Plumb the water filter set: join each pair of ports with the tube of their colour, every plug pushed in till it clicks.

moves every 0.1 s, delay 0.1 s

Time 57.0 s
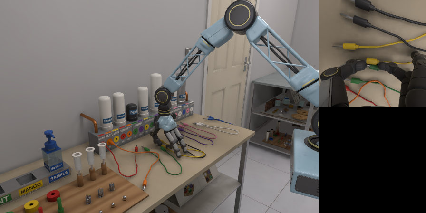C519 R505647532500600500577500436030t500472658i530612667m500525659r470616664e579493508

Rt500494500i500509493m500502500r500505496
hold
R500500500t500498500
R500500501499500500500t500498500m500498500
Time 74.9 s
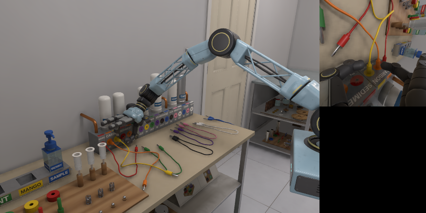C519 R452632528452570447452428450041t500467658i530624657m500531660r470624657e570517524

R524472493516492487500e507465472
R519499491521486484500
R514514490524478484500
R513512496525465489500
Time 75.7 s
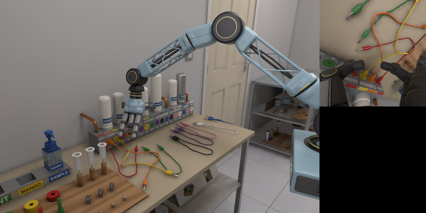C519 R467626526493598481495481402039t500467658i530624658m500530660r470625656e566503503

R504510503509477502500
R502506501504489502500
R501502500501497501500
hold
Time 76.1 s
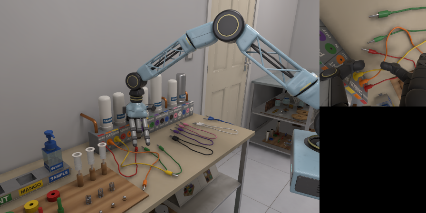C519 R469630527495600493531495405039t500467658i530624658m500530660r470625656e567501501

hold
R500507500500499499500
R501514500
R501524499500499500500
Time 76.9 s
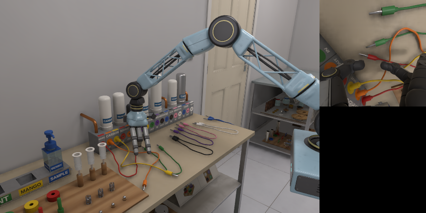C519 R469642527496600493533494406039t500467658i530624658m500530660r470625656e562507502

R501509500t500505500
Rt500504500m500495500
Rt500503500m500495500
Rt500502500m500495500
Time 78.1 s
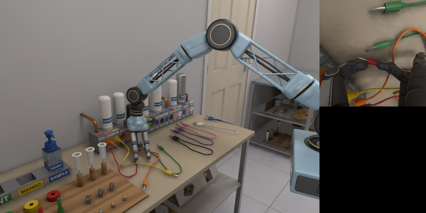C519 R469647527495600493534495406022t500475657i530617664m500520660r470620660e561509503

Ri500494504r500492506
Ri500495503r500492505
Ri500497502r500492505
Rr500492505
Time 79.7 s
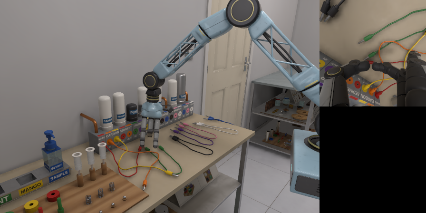C519 R490629526493600498491497400002t500482655i530605672m500507654r470595676e576487494

R530502499501517499500t500500503m500503505
Rt500503502m500500503
R500501501t500506501m500496501
Rt500506500
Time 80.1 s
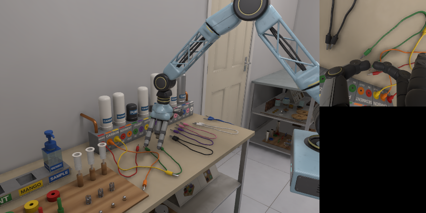C519 R500629526493600500471498404003t500483658i530622660m500509659r470624658e581481488

R500499500500500500500t500505500
Rt500505500
Rt500501500i500503497m500503500
R496499500500501500500t500497500m500506500
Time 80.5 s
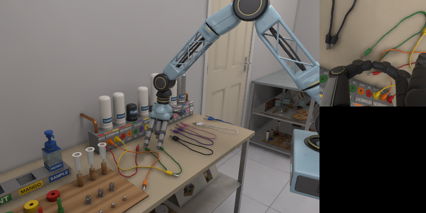C519 R500629526493600500471498404000t500488658i530623659m500508661r470624657e580482488

R490497501500503500500t500493499m500508499
R483497502500505501500t500490500m500510500
R479498502500506501500t500488500m500511500
R477499502499507501500t500488500m500512500
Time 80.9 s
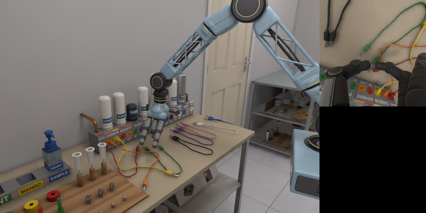C519 R495628526492600500466498406014t500480658i530622659m500518660r470624657e579483488

R476498502499507501500t500488501m500512500
R475498503500507502500t500490502m500509500
R476499502500507502500t500493501
R475499502500507502500t500496500
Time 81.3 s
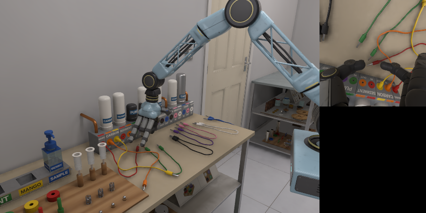C519 R484628527491600500456496410040t500468659i530622659m500531660r470624657e573487488

R476499503500507501500t500498499m500501500
R478500503500507501500
R479501502500506502500
R484502501500505502500
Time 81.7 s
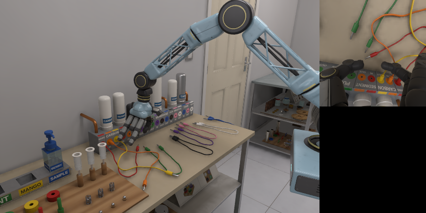C519 R474628528490599501447495415043t500465658i530622659m500532660r470624657e568492487

R489504501500503501500
R494504501500502500500
hold
R500500500
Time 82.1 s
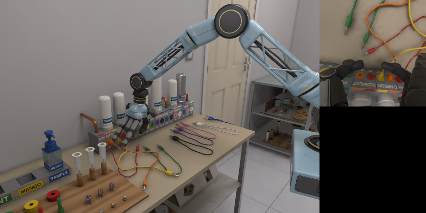C519 R470629529489599501443495418043t500465658i530622659m500532660r470624657e565496487

hold
hold
R500506500500496501500
R500513501500490501500
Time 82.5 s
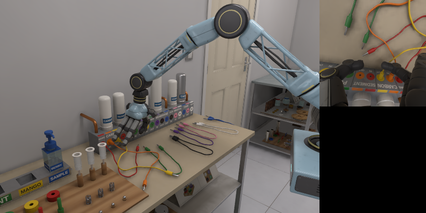C519 R470629529489599501444495418044t500465658i530622659m500532660r470624657e564496487

R500524502500490500500
R500533501500494500500e489516506
R500536499500497500500
R500531500t500503500i500502498m500499500
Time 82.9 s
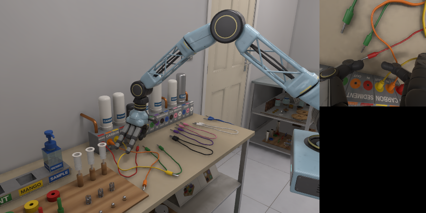C519 R470640529488599500454495412044t500465658i530622659m500532660r470624657e562500491

R500522501t500506500m500496500
R500513500t500507500m500495500
R500506499i500503497m500495500
Rt500503500m500495500
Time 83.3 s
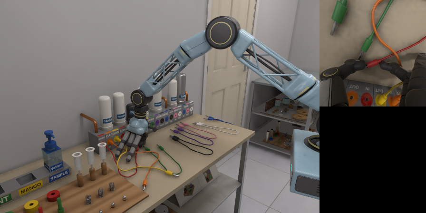C519 R470649529488599500454495411034t500471658i530621660m500528660r470624657e558506492

Rt500502500m500495500
Rt500503500m500495500
Rt500503500m500499500
Rt500500499m500497499
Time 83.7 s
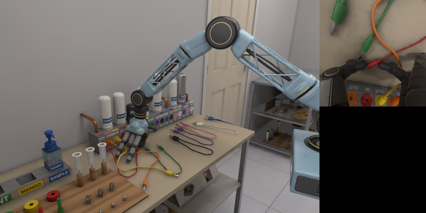C519 R470649529488599500454495411028t500473658i530621661m500524661r470624657e558506492

Rt500502498i500501499m500493497r500496503
Rt500505497i500497503m500488494r500493506
Rt500506497i500493505r500493506
Rt500507497i500492506m500489495r500492506
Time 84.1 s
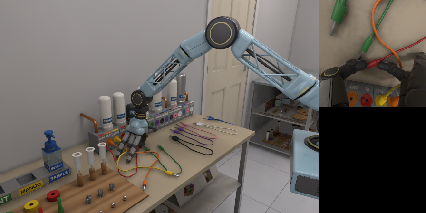C519 R470649529488599500454495411025t500473658i530618663m500521659r470620661e558506492

Ri500492506r500492506
Ri500492505r500492506
Rt500507497i500494504m500489495r500492505
Rr500492505
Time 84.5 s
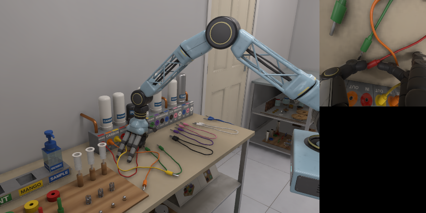C519 R470649529488599500454494411024t500473657i530612668m500521659r470611668e559506492

Ri500492505r500494504
Rr500493504
Rr500495502
R501497501
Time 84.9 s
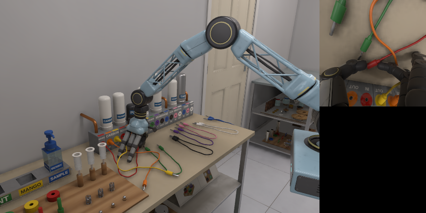C519 R470649529488599499454494411024t500474657i530610669m500521659r470603673e559506493

R502480501i500493504r500496502
R503460500501501500500i500494504r500494503
R505444499501503500500i500495502
R510445499501507500500
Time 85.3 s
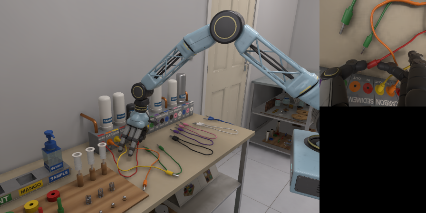C519 R471638529488599500453494412024t500474657i530603673m500521659r470597675e562501491

R523465498500514499500
R537488497500521499500i500496502r500499500
R545505496500526499500t500505499i500495502m500494499e514479478
R548509496500528500500t500504500m500496501e513481477
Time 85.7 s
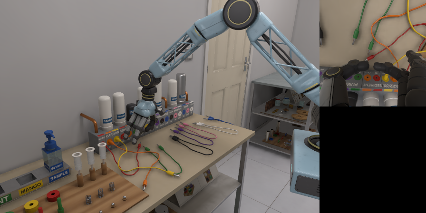C519 R482626528488599504434495425008t500479655i530598675m500511655r470595676e571488485

R546505495500527500500t500497503i500528482m500505506r500530481
R529500497500517499500t500500503m500503505
R510499499t500503502m500499503
Rt500506501m500496501
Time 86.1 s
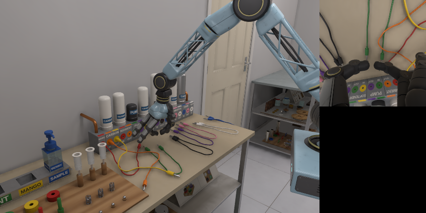C519 R498627527489599507414494449009t500480658i530621660m500513660r470621660e577481476

Rt500506500m500495500
Rt500505500m500496500
R502501501501500501500t500498500m500506500
R507502504505499503500t500494500m500510500
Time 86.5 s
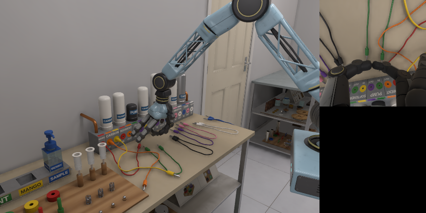C519 R497628527490599507414495449000t500486658i530624657m500508660r470624657e576481476

R510501505506499504500t500490500m500513500
R507501502504499503500t500491500m500510500
hold
Rm500503500
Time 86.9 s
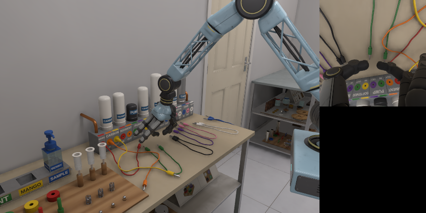C519 R500628528486598513415494448021t500477658i530624657m500521660r470624657e578479474

hold
R501502501
R502510502501500500500
R503521503502500501500
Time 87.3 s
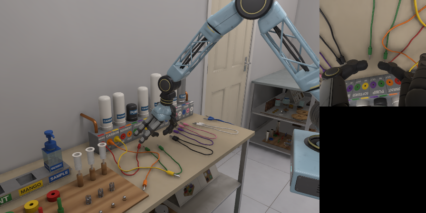C519 R500629529486598513415494448025t500475658i530624657m500523660r470624657e578479474

R503532502
R502537501501499500500
R501535500
R501528500t500504500m500497500
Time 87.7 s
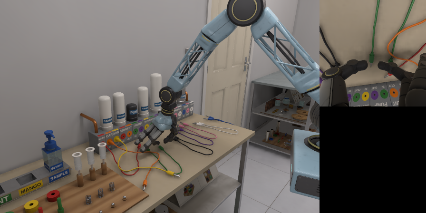C519 R501642529485598515415495447025t500475658i530624657m500523660r470624657e573484477

R501517500t500507500m500495500
R500509500t500506500m500495500
Rm500495500
Rt500503500m500495500
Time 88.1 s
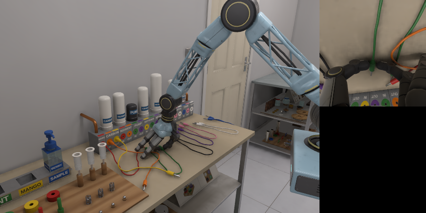C519 R501649529485598515415495447014t500481658i530624657m500518660r470624657e568489479

Rm500495500
Rt500504497i500498502m500490494r500499501
Rt500513491i500494505m500477484r500496503
Rt500521485i500493506m500467473r500492507
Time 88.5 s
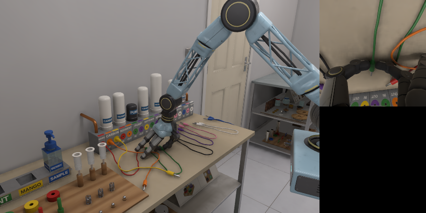C519 R501649529485598515415495447009t500482658i530624658m500515660r470624658e568489479

Ri500492506r500492506
Rt500522486i500492506m500466475r500492506
Rt500519488i500492506m500469479r500492506
Rt500521486i500492506m500466475r500492505
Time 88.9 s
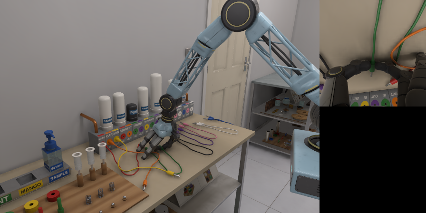C519 R501649529485598515415495447007t500483656i530618663m500514659r470614666e568489480

Rr500492505
Ri500492506r500493504
R500493500r500493504
R501473499
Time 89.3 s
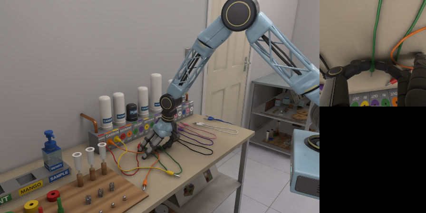C519 R501649529484598514415494447007t500483657i530615665m500514659r470604672e569489480

R502451496501499499500t500521486i500492505m500467475r500494503
R504432490501496500500t500518489i500494504m500471480r500495502e537464477
R507428482500492500500i500494503m500470480r500496502e545461476
R513433470500487499500t500520486i500496502m500468476r500496501
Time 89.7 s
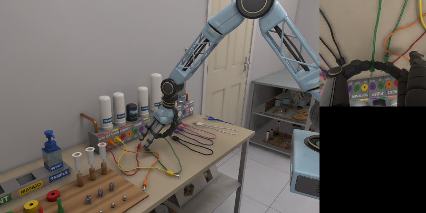C519 R502627526484598515418495444007t500483657i530606672m500514659r470597675e579479474

R516440463500485499500t500521485m500466474r500497501
R516439462500485499500i500496502
R514433466500486499500t500521486
R513428469499486499500i500496502m500466475
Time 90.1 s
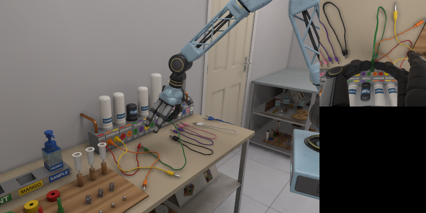C519 R509600512481598511431495428007t500483657i530601674m500514659r470594676e601464465

R512425470499487500500
R511423473500487500500
R510422475501487501500
R508422479501487502500
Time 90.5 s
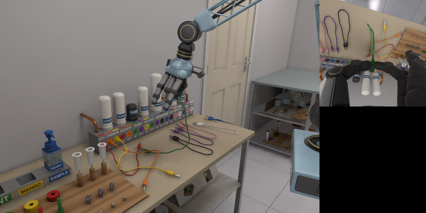C519 R514569499478597508446495416007t500483657i530598675m500514659r470594676e625455459

R508421482501488502500
R507422487501489502500
R507425491501490502500
R508433500500493501500
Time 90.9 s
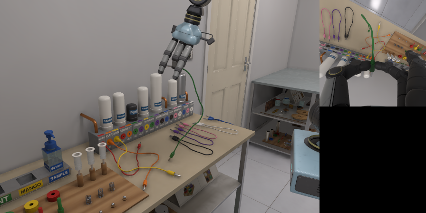C519 R517536492473596506462495408007t500483657i530598675m500514659r470594676e643452455

R508442509500496500500
R507458516500498500500
R508473519
R509488521
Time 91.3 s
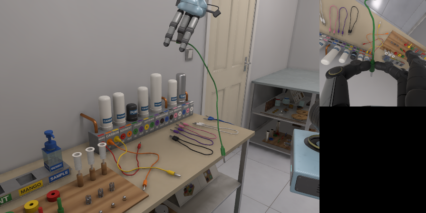C519 R521515496472596505467495406007t500483657i530598675m500514659r470594676e649452454

R509500522
R509510522t500520486i500498501m500468476
R509516521t500517489i500496502m500472481r500496502
R509522521t500514491i500494503m500476485r500492503
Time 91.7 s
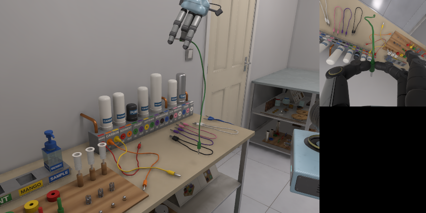C519 R524515505472596505467495406007t500483657i530597676m500514659r470594677e649452455

R508527521t500511494i500495502m500481489
R504532523t500509495i500498500m500484491r500499500
R499535526t500512493i500501499m500480488r500504499
R485536532t500511494i500500499m500482489r500505498
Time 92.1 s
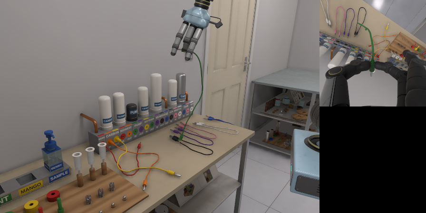C519 R527527515472596505467495406008t500483657i530592678m500514660r470588679e648452456

R471535537500500499500t500513492i500501499m500478486r500504498
R461536541t500516490m500475483r500503499
R459539540t500519487i500502499m500470478e441514521
R463547536500500500500t500521486m500467475
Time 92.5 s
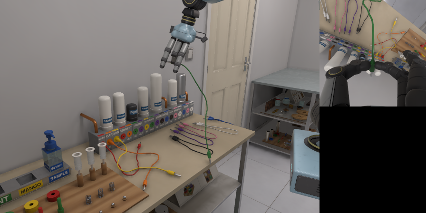C519 R514543531473596504467495406007t500483657i530593677m500514660r470593677e630454463

R467558532500500500500t500522485m500466474
R472568527500500499500
R477571523
R483574516500500500500
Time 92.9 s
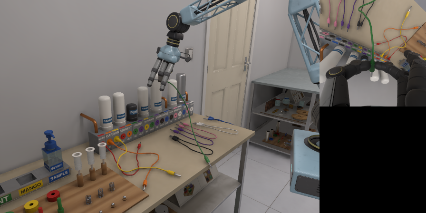C519 R501568544475597503467495406007t500483657i530594676m500513659r470594677e607463473

R488576512500500499500e463524519
R491577508e464525518
R493578505500500499500e466527519
R495578505e467529522
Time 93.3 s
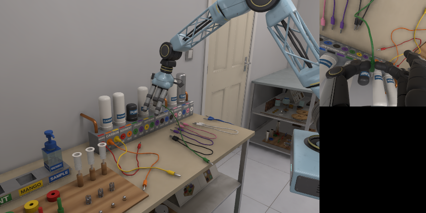C519 R496601549477597503467495406007t500483657i530594676m500514659r470594677e590473482

R495578504500500500500e468532523
R496575503500499500500e470533523
R497569502t500519488m500470479
R498555501500500500500t500508496m500486493
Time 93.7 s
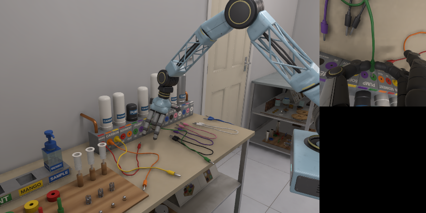C519 R494633551479598502467495406007t500483657i530594676m500514659r470594677e576487492

R499541500t500499500m500499500
R499522499m500500499
R500509500t500499499m500500499
R500505499
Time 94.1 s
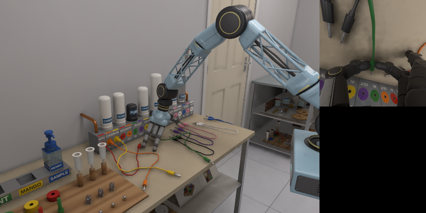C519 R494647552479598501467494406010t500482657i530598674m500515660r470594677e570496499

Rt500498500i500498501m500502500r500502499
Rt500494500i500503499m500506500r500509496
Rt500493501i500513493m500508500r500517491
Ri500523486r500518489
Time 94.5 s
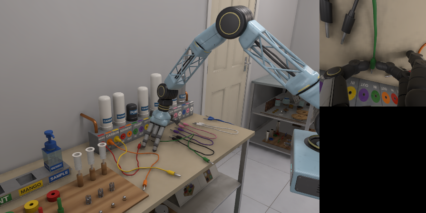C519 R494647552478598500467493406016t500479657i530601673m500518660r470600674e570497500

Ri500521485r500515490
Ri500515488r500514490
Ri500506495m500501500r500510492
Ri500501499r500506494
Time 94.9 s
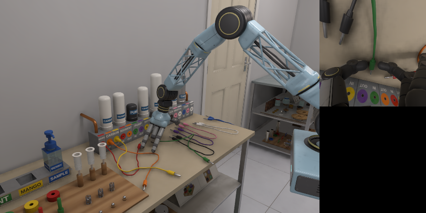C519 R494648551479598502467495406025t500475658i530625657m500523660r470620661e569497499

Ri500499501r500503497
R500492499r500502498
R499481499
R497465498500499499500
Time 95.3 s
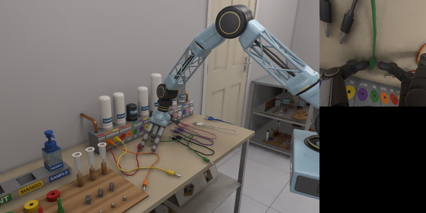C519 R494646551479598502467495406026t500474658i530625657m500523660r470624657e570496498

R495451496499497498500e510480481
R484450488498493495500t500496500m500504500
R470461477497488491500t500493500m500507500
R460484471497485489500
